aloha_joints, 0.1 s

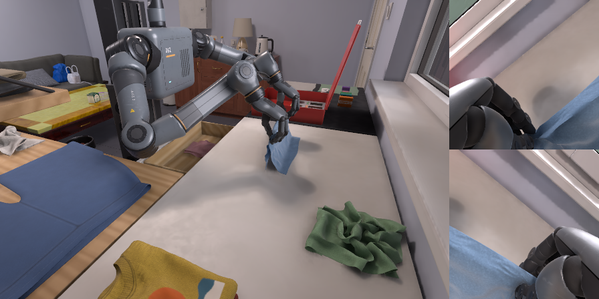R joints 25 39 -32 124 20 -92 51, 552 -149 863, 2 0 -100, 100 -2 2, 0, tips 15 44 121, 24 55 124, 6 56 124, -13 51 121. L joints 49 54 -58 123 34 -82 74, 558 83 863, 2 -1 -100, -100 4 -2, 0, tips 16 -43 121, 24 -56 124, 6 -56 124, -13 -51 121. Torso joints 554. Base. Camera 670 -877 1199, -32 82 -47, 93 37 0
[0.860, 0.937, -1.012, 2.153, 0.588, -1.426, 1.283, 0.00, 0.016, -0.043, 0.121, 0.024, -0.056, 0.124, 0.006, -0.056, 0.124, -0.013, -0.051, 0.121, 0.438, 0.681, -0.554, 2.172, 0.356, -1.608, 0.897, 0.00, 0.015, 0.044, 0.121, 0.024, 0.055, 0.124, 0.006, 0.056, 0.124, -0.013, 0.051, 0.121, 0.554, 0.000, 0.000, 0.000]

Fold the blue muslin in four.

[0.879, 0.939, -0.991, 2.149, 0.615, -1.437, 1.269, 0.00, 0.021, -0.072, 0.106, 0.022, -0.036, 0.115, 0.006, -0.047, 0.119, -0.013, -0.051, 0.121, 0.464, 0.680, -0.541, 2.171, 0.366, -1.623, 0.891, 0.00, 0.022, 0.071, 0.106, 0.022, 0.036, 0.115, 0.006, 0.047, 0.119, -0.013, 0.051, 0.121, 0.553, 0.000, 0.000, 0.000]
